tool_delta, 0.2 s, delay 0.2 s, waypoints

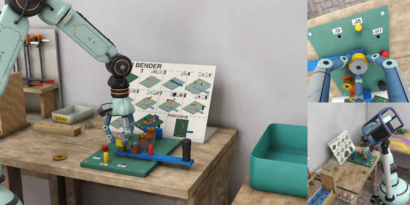R -118 513 1426, 0 100 0, -37 1 93, 37, tips 0 -27 146, 22 13 146, -23 13 146. Base. Camera 570, -1 26 96, 100 2 0

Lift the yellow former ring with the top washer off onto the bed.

R495527471500500512485t500517493i478488489m522487489 B500500500
